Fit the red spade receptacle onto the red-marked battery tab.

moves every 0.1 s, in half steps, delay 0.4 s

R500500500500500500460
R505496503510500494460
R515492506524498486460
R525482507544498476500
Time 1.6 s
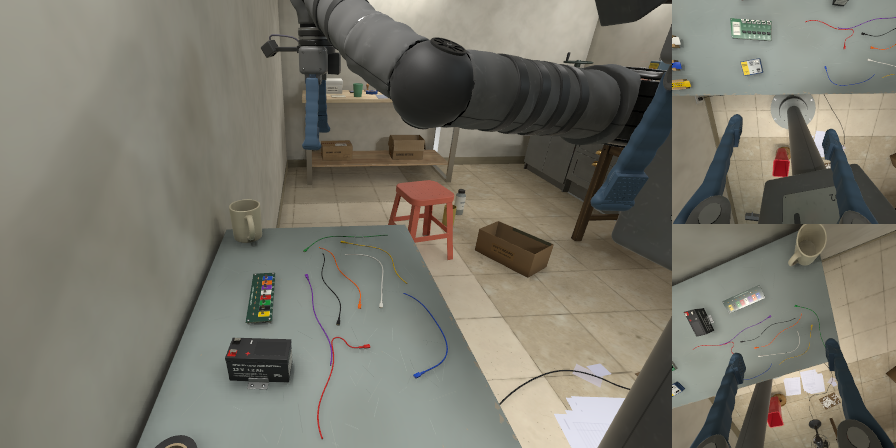C527 R493547433500600500510500600124e531512366 L566536311500600500510500600124e588486231

R534472503561496466500
R536462495572496461460
R536452483581496459460
R534446472585496459460
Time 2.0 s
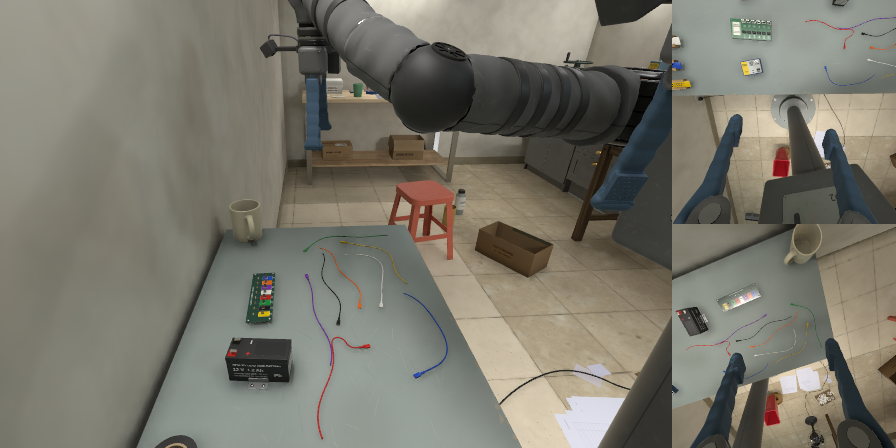C527 R494546434504600507509493599122e531513365 L566536311500600500510500600124e588486231

R533440461587498459460
R533438455587500459500e547612455
R530436448587502461500e543626478
R531438446587504461500e539634502
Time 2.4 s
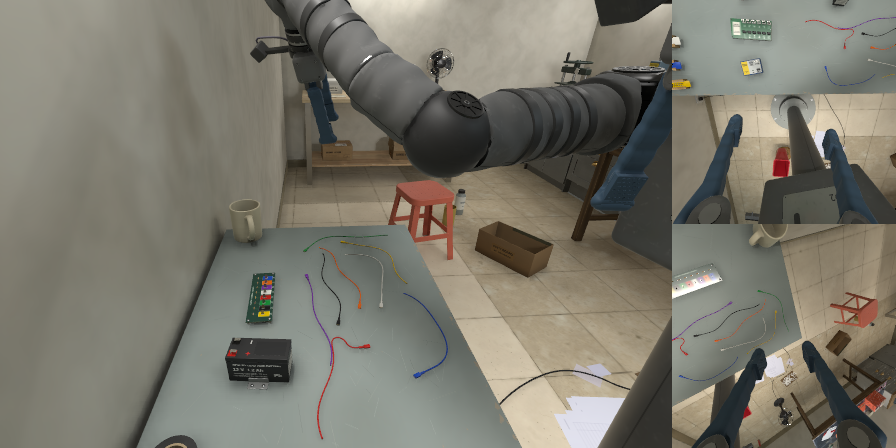C527 R499541433519591538504461592057e534525356 L566536311500600500510500600124e588486231

R531440446587508461500e535636524
R532442449589512461500e534628534
R532446450589518461500e533616540
R532450450586524463500e531604547
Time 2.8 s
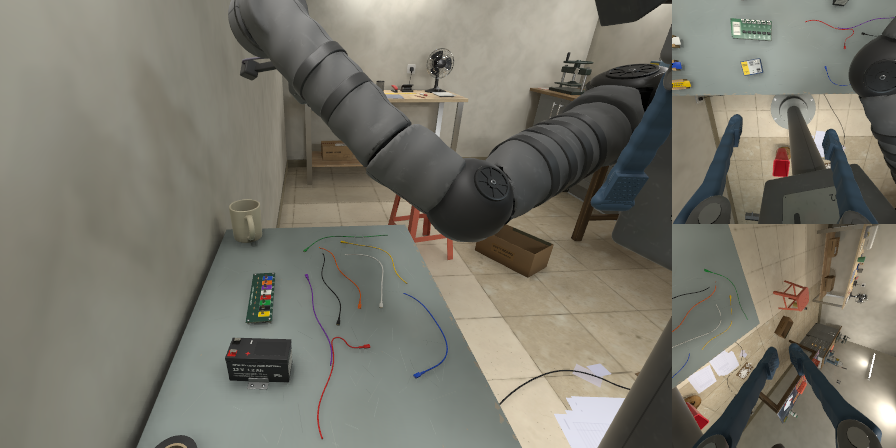C527 R504532427535558573491424565017e541542348 L566536311500600500510500600124e588486231

R529456452586528465500e527594555
R527462451585532469500
R526470449586536471500
R525480445585540475500
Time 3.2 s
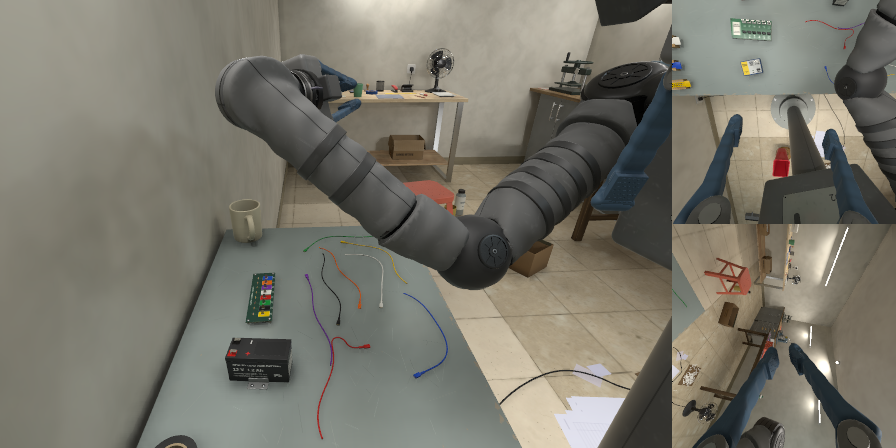C527 R509521418547505588473406520017e547562351 L566536311500600500510500600124e588486231

R524490442585544477500
R523500438585548483500
R523510436584550489500
R523524436583550497500
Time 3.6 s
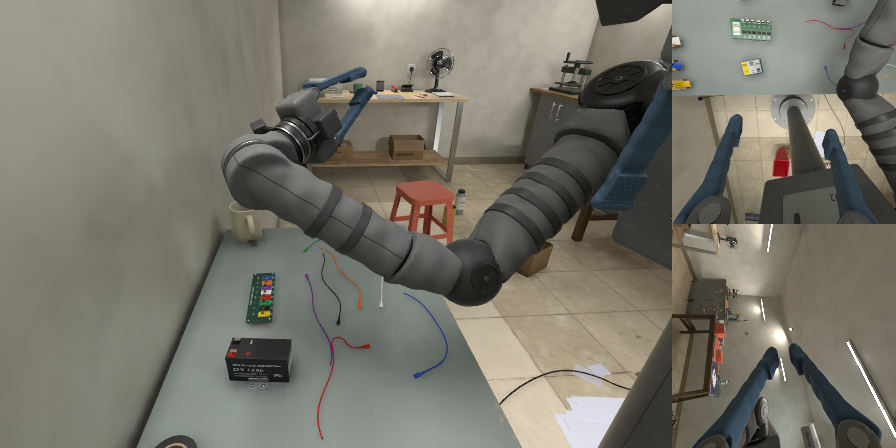C527 R514516411557460571458411483017e551576360 L566536311500600500510500600124e588486231

R524536434584550504500
R523548436582550511500
R523558436582550520500
R524568440579548529500e497492692
